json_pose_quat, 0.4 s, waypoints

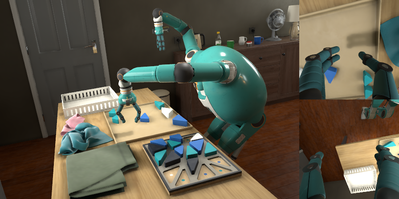R 299 -400 1093, 0 0 -100, 0 100 0, 126, tips 0 -75 146, 12 74 147, -12 74 147. L 607 239 833, 0 0 -100, 100 -10 0, 46, tips 0 32 146, 12 -31 147, -12 -31 147. Base. Camera 658 1480 1361, -12 -94 -33, -98 16 -9
{"right": {"position": [0.299, -0.400, 1.093], "rotation": [0.000, 0.001, 1.000, -0.001], "gripper": 0.126, "thumb": [0.000, -0.075, 0.146], "index": [0.012, 0.074, 0.147], "middle": [-0.012, 0.074, 0.147]}, "left": {"position": [0.607, 0.239, 0.833], "rotation": [0.002, -0.741, -0.671, 0.000], "gripper": 0.046, "thumb": [0.000, 0.032, 0.146], "index": [0.012, -0.031, 0.147], "middle": [-0.012, -0.031, 0.147]}, "base": [0.000, 0.000, 0.000]}

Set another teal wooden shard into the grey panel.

{"right": {"rotation": [0.000, 0.001, 1.000, 0.000]}, "left": {"position": [0.678, 0.096, 0.828], "rotation": [-0.003, -0.688, -0.726, -0.001], "gripper": 0.047, "index": [0.012, -0.032, 0.147]}}
